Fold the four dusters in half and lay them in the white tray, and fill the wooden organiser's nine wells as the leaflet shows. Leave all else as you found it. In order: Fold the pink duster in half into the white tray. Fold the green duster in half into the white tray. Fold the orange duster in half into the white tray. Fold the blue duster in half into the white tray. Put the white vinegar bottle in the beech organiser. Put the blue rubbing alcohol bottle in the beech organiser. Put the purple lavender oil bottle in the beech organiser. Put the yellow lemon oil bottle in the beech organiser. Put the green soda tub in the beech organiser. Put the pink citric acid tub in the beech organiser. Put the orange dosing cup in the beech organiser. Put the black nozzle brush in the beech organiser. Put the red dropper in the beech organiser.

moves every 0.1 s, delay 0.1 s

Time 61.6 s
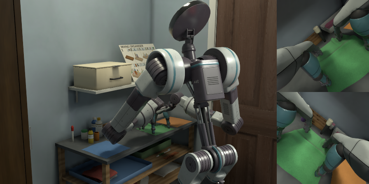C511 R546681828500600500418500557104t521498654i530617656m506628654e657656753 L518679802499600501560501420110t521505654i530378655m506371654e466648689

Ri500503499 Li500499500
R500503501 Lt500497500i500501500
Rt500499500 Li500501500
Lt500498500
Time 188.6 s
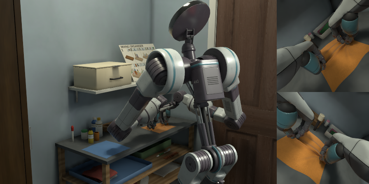C511 R554679838500600500419500559000t524553653i530574653m506563655e664649759 L527677812500600499553499415000t522447650i530431653m506432653e473648699

R500495500 L500494500
R500494500 L500495500i500506498
R500494500 L500495500t501496499m500501500
R500496500 L500496500
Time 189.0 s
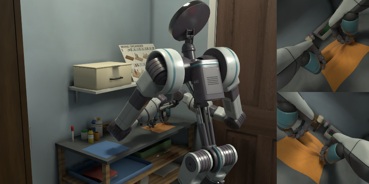C511 R554677838500600500419500559000t524553653i530574653m506563655e664649760 L527675812500600499553499415000t522446650i530433653m506432653e473647700

hold
Lt500506503i500499502m500499502
Lt500503503i500500502m500501502
Li500503501m500503501
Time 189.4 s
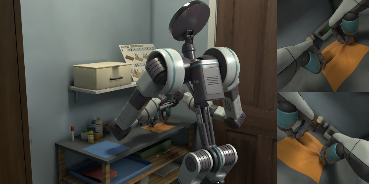C511 R554676838500600500419500559000t524553653i530574653m506563655e664648760 L527674812500600499553499415000t521450652i530432655m506432654e473647700

R500500500 L500500500t500505501i500497500m500496500
L500500500501499501500t500509500i500492500m500491500
L500500500502498501500t500512500i500488500m500488500
L501502500501497501500t500511500i500489500m500489500
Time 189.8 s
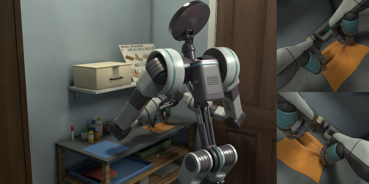C511 R554676838500600500419500559000t524553653i530574653m506563655e664648760 L527674813500600500554500416009t521456654i530427655m506427654e473647700

hold
L500502501500499500500
L500502501
L500503500
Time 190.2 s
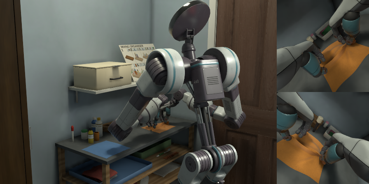C511 R554676838500600500419500559000t524553653i530574653m506563655e664648760 L527674813499600500556501417027t521465654i530419655m506418654e474648700

L500503499
L500503500
hold
hold
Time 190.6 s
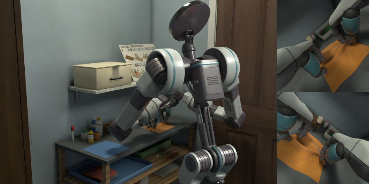C511 R554676838500600500419500559000t524553653i530574653m506563655e664648760 L527675813499600500556501417027t521465654i530419655m506418654e474648700

hold
L500502500
L500505500
L500507499
L500507499
L500504500
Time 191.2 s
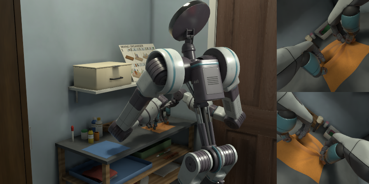C511 R554676838500600500419500559000t524553653i530574653m506563655e664648760 L527677813499600500556501417027t521465654i530419655m506418654e475649699

hold
L500500500
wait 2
L500501500
L500502500
